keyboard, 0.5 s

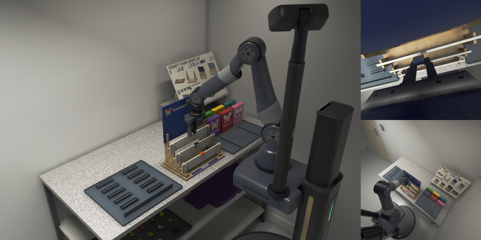R 38 839 1457, -15 98 15, 72 0 70, 26. Base. Camera 1821, -1 46 89, 100 2 0

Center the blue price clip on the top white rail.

> d4 f9 w11 i1 j1 x5
